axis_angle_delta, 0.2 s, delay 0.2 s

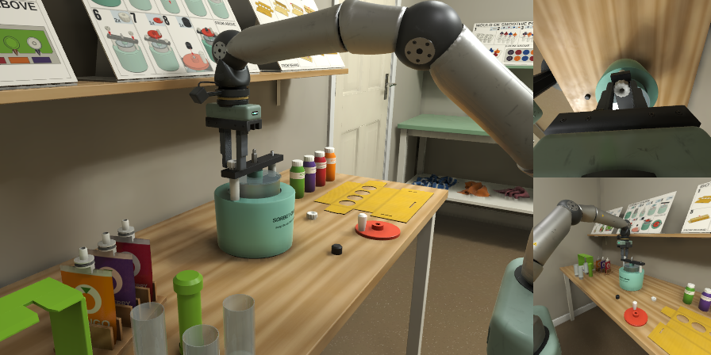R 643 165 210, 0 0 -100, 100 -6 0, 28. Camera 102 858 424, 53 -80 -27, -83 -55 0

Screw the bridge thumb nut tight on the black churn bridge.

position: 0.0 0.0 0.0; rotation: -0.02 0.00 -1.00 21.9; gripper: 1.8
